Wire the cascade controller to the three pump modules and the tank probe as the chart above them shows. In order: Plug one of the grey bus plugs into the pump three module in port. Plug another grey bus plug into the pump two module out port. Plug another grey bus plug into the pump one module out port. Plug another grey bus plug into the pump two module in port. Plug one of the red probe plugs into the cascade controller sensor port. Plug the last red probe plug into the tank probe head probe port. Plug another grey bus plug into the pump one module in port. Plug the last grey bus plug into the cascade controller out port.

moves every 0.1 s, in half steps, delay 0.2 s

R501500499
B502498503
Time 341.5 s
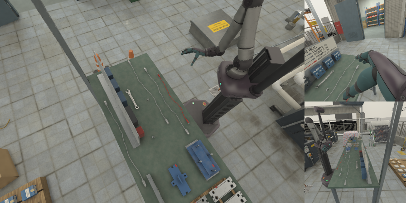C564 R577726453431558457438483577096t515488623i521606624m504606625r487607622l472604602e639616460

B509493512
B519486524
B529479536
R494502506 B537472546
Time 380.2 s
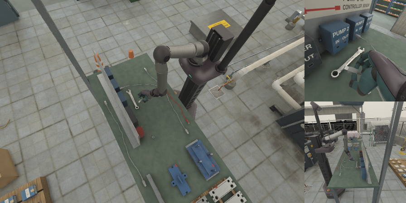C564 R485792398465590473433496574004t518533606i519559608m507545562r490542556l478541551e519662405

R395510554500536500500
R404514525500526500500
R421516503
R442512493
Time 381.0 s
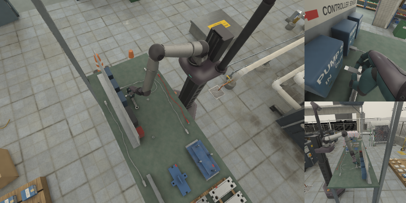C564 R461796407460590482453496588004t518533606i519559608m507545562r490542556l478541551e514668412

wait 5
R499498499500498500500
R494498497501498499500
R493498496t502508495i501492496r500501500
R492498494500498497500
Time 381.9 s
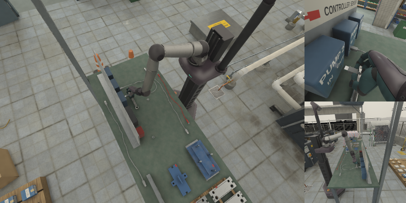C564 R460795406460590482452496588004t518533606i519559608m507545562r490542556l478541551e514668412

R492498494
R489498494
R487498493500498500500
R487500493
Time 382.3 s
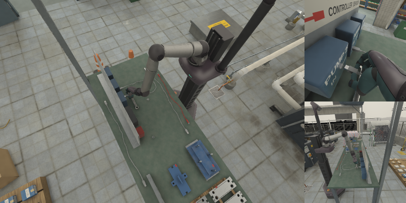C564 R458795405461590482451497587004t520533606i519559608m507545562r490543556l478541551e514668412

R484498493t500509495
R483500492t500511494i502489494
Rt500512494i502487493
R493500496t501514492i503486491
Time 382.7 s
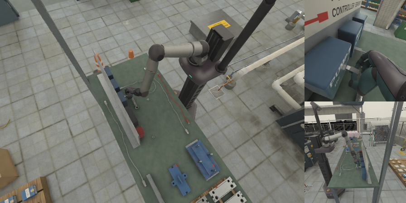C564 R456796404461590482451496587004t519533606i518559608m507545562r490543556l478541551e513669412

Rt501516491i503484490
Rt502518490i504483489
hold
Ri503482489
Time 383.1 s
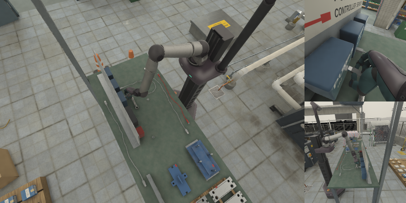C564 R456796404461590482451496587004t519533606i518559608m507545562r490543556l478541551e513669412

hold
hold
hold
hold
hold
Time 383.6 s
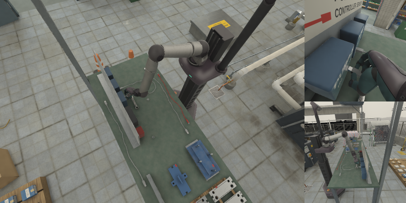C564 R456796404461590482451496587004t520533606i518559608m507545562r490543556l478541551e513669412

R503498503
R508498506
R514498508
R516498510t500516491i503484490
R514498508t499512494i502488493r500500499l500501499
Rt499507496i501492495m500500499
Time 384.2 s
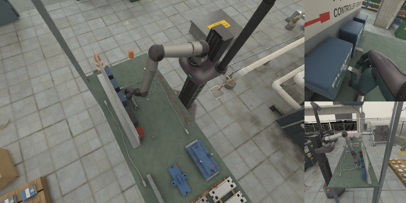C564 R457796404461590482451496587004t520533606i519559608m507545562r490543556l478541551e513668412

hold
hold
Rm500500501l500500501
hold
hold
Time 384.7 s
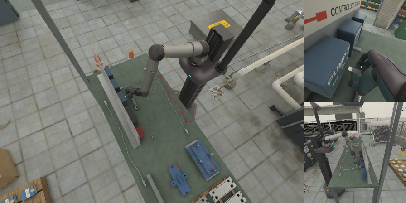C564 R458795405461590482451496587004t519533606i518559608m507545562r490543555l478542550e514668412

R499500501501496499500
R496500499501492499500
R493500499503490497500
R492498497503490497500
R489498497501492499500
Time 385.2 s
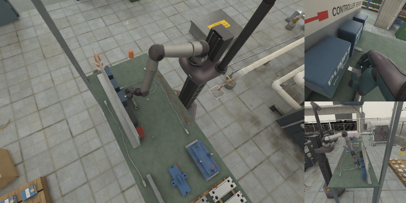C564 R457796405462591481448496585004t519533606i518559608m507545563r490543555l478542551e514668412

R487498496
R487498493
R487498493
R487498493
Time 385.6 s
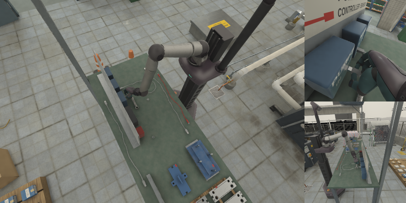C564 R456796404463591481445496584004t519533606i518559608m507545563r490543555l478542551e513668412

R486498492t500508496i502490495
R487498493t500510495i502488494
Rt501512494i503487492
Rt501514493i503485491
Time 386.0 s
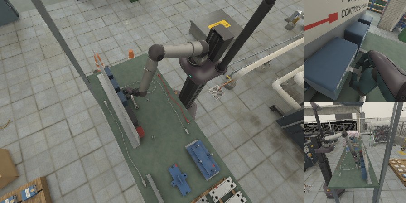C564 R454796403464591481445496584004t518533606i518560608m507545563r490543555l478542551e513669412

Rt502515491i503483489
Rt503517490i502482487
hold
Ri503482488
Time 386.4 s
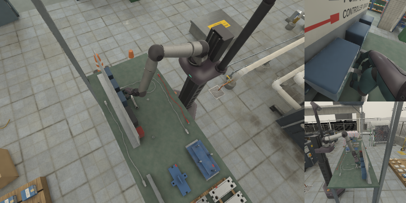C564 R453796403463591480445496584004t517534606i519560608m507545563r490543555l478542551e513669412

hold
hold
R499498501t503521487i505479485r500500501
Rt504528480i506473478
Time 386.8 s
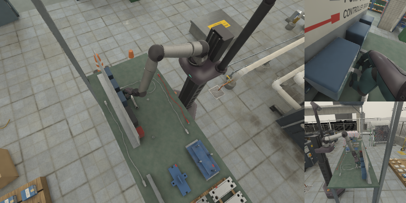C564 R454796402463591480445496584004t518533606i519559608m507545563r490543555l478542551e513669412

R497498503t505529479i507473477
R496498501t505530477i508471475
R494498500t505530477
R494496497
